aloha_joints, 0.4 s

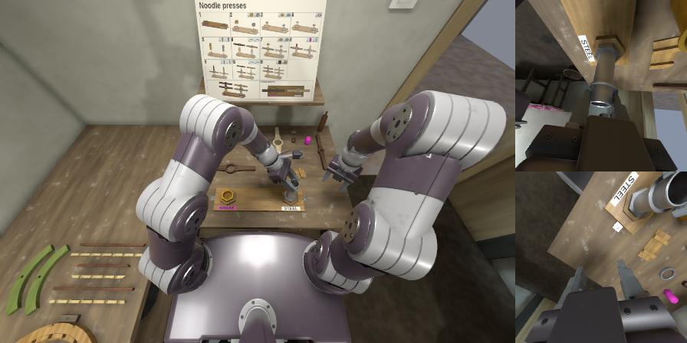R joints 20 5 27 114 0 34 -159, 347 -296 150, -1 0 -100, 65 76 -1, 59. L joints -30 30 17 103 67 45 45, 348 -142 142, -22 -62 -75, 95 -33 0, 38. Torso joints 645. Base. Head 0 57. Camera 13 -1 748, 54 0 -84, 0 -100 0
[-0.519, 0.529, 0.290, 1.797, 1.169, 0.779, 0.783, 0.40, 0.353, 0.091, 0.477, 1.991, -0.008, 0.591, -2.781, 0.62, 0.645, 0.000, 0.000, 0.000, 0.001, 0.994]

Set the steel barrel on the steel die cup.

[-0.520, 0.531, 0.290, 1.795, 1.166, 0.775, 0.786, 0.56, 0.352, 0.092, 0.477, 1.990, -0.008, 0.591, -2.781, 0.62, 0.645, 0.000, 0.000, 0.000, -0.001, 0.993]
